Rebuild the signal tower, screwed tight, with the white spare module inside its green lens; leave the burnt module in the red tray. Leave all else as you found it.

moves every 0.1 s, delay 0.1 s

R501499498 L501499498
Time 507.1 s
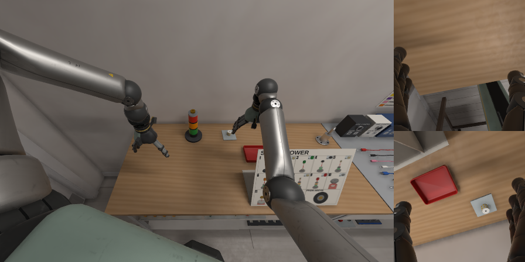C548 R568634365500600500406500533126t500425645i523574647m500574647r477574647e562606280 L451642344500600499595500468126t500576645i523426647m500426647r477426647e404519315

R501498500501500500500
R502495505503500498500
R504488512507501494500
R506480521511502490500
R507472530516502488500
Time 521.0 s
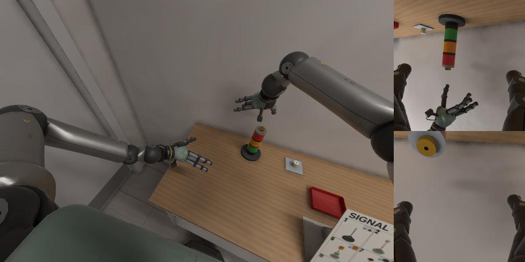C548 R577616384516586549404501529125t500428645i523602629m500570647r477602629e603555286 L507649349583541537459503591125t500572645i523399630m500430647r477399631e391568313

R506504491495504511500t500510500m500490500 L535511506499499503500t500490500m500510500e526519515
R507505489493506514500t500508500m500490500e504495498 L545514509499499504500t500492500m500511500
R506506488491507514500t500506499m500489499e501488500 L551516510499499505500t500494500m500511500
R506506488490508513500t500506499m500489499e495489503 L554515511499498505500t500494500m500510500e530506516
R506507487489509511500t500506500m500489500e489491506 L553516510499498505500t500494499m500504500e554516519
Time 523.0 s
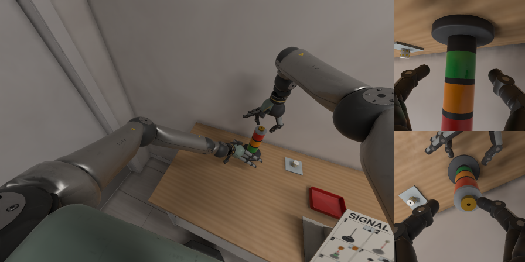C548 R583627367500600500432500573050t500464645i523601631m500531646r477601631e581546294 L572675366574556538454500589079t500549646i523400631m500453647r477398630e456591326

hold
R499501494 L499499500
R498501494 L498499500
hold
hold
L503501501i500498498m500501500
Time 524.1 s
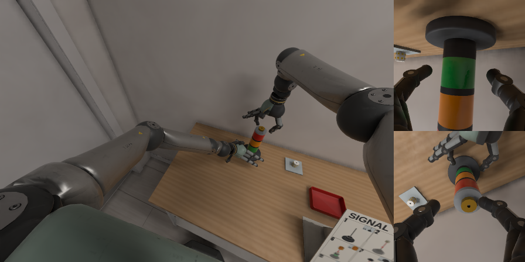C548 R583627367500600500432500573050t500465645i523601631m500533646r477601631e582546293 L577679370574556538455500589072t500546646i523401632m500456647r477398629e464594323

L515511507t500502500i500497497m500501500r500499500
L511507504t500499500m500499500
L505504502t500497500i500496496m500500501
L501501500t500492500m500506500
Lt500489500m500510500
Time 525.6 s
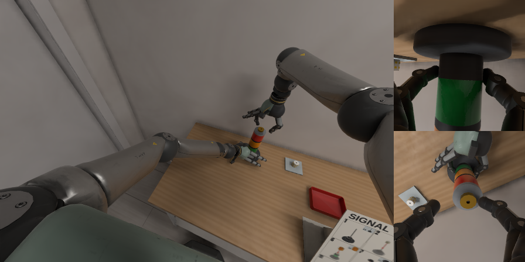C548 R583628366500600500432500573050t500465645i523601631m500533646r477601631e582545292 L583686371574556538454500589051t500537645i523408638m500468646r477407637e473599316

L494498485i500504502r500507504
Li500505503r500506503
L498498493r500506503
L498498494t500464487i500504502r500505503
hold
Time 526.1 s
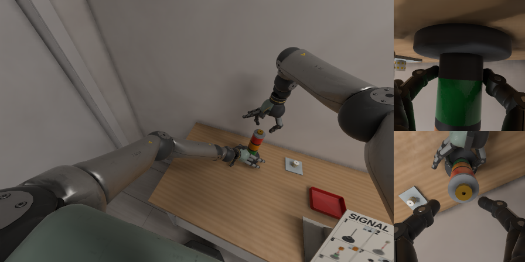C548 R583627366500600500432500573050t500465645i523601631m500533646r477601631e582545293 L582686367573556539453500589051t500537645i523415642m500468646r477417642e470599318

R498499495500501500500t500502500i500502498m500498500r500502498 Lr500504502
R498501495500508500500t500505500m500495500e493503503 L498498495i500502501
R498504495500518500500e493502502 L499498496
R499506497500532500500t500501500m500499500e490503504
R499509499501544500500t500509498i500501499m500487497r500501499e489505503 L499498497
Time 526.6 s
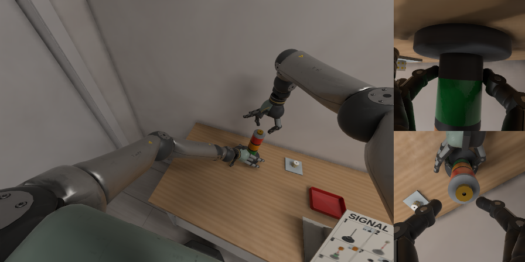C548 R583629366500600500443500582044t500468645i523600631m500529646r477600631e582545293 L582686367573556539454500589051t500536645i523419644m500468646r477422645e470599318

R498511501501550500500t500502500i500502498m500499500r500502498e488506504 L499498498
R498512500501552500500t500506499m500493499e488509504
R499511499501547500500t500499501i500504496m500505502r500504496e488513503
R499510499501540501500m500504501e488515503
R499509497500530501500e489512504
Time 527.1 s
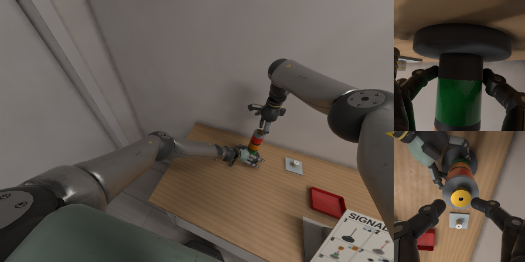C548 R583635368500600500528500596033t500473644i523599632m500523646r477599632e579547294 L582686368574556538454500589051t500536645i523419644m500468646r477422645e471599318

R499506496500521500500t500501500i500503497m500498500r500503497
R499503496501512500500t500505500m500493500
R499501495501505500500t500509500m500490500
Rt500511500m500495500
R499499495t500505500m500499500
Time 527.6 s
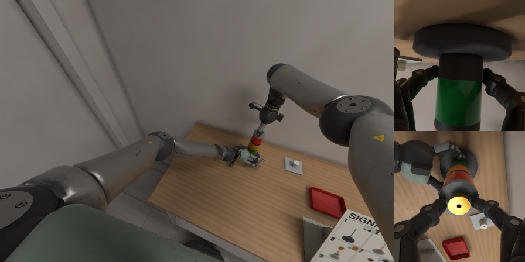C548 R583639369500600500560500580029t500475645i523599632m500521647r477599632e577550295 L582686368574556538454500589050t500536645i523419644m500468646r477422645e471599318

R499499496500500500500t500505498i500503497m500489496r500503497
Rt500517492i500501499m500470486r500501499
Rt500528485i500498502m500456473r500498502
R499499495t500531483i500495504m500454470r500495504
Rt500531484i500494504m500455471r500494504
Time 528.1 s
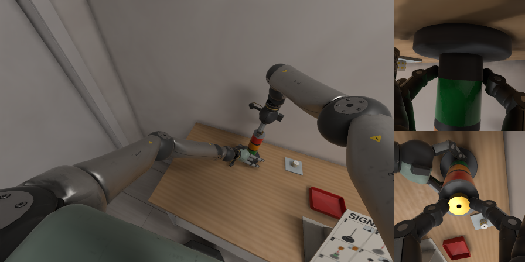C548 R583639369500600500560500580023t500479645i523597634m500519646r477597634e576551295 L582686368574556538454500589050t500536645i523419644m500468646r477422645e470599318

Ri500494504r500494504
Ri500495504r500495504
Ri500493504r500493504
R499498495
R499497495
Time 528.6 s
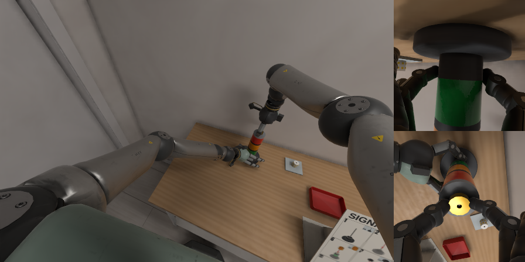C548 R583639369500600500560500580022t500479644i523589640m500519646r477589640e577551295 L582686368574556538454500589051t500536645i523419644m500468646r477422645e470599318

Ri500496502r500496502
Ri500495502r500495502
hold
Ri500496502r500496502
R499497495500488500500
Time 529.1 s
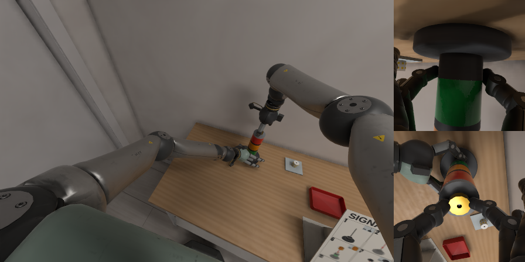C548 R583639369500600500560500580022t500479644i523580644m500519646r477580644e577551295 L582686368574556538454500589050t500536645i523419644m500468646r477422645e470599318

R499497495500465499500
R499497495500450499500
R500497495499446500500
R500497495499445500500e496496501
R499497496500445499500e496500501
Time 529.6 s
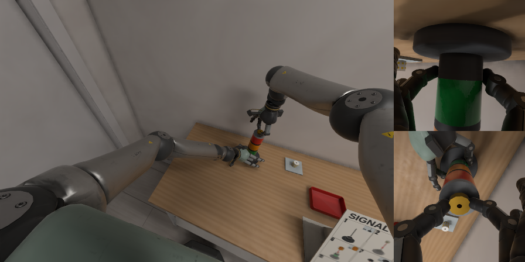C548 R582639369500600500488500599022t500479644i523578645m500519646r477578645e579546294 L582686368574556538454500589050t500536645i523419644m500468646r477422645e470599318

R499497496500444499500e496502502
R499497496500445500500e495506502
R499497496499446500500e492506503
R499497496499445499500e491504503
R499497496500444499500e494504502
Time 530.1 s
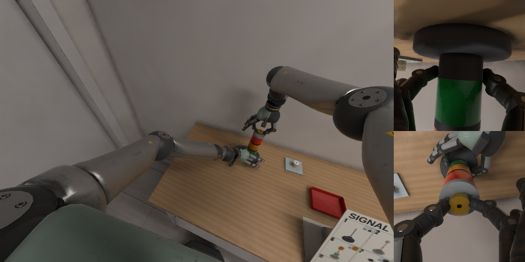C548 R582638369500600500408500539022t500479644i523578645m500519646r477578645e580545293 L581686368574556538454500589050t500536645i523419644m500468646r477422645e470599318

R499497496500445499500e495504502
R499497496500445499500e492504501
R499497496500444499500e494505502
R499497496500445499500e493505501
R499497496500445499500e494504502
